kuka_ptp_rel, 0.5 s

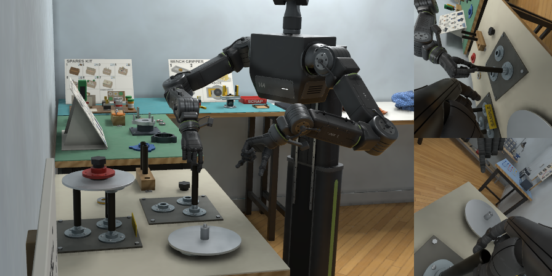R joints 62 21 -81 89 62 -51 3, 506 60 155, 0 0 -100, 43 90 1, 5, tips 6 27 106, 21 51 105, 5 38 58, -8 35 52, -18 34 47. L joints 3 48 0 111 80 -67 -87, 481 285 201, 57 0 -82, 0 100 0, 61, tips 13 11 103, 13 -89 104, 5 -37 63, -8 -34 56, -18 -33 50. Torso joints 829. Base. Camera 1575 1510 649, -59 -78 -21, -80 60 2

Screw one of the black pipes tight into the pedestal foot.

R: GRIP(0.0)
R: SET_thumb({thumb_x 2.6, thumb_y -5.1, thumb_z 0.3})
R: SET_index({index_x -4.6, index_y 5.5, index_z 1.6})
L: PTP_REL {A1 0.00, A2 0.00, A3 -0.01, A4 0.05, A5 -0.03, A6 0.00, A7 0.05}
L: GRIP(61.3)
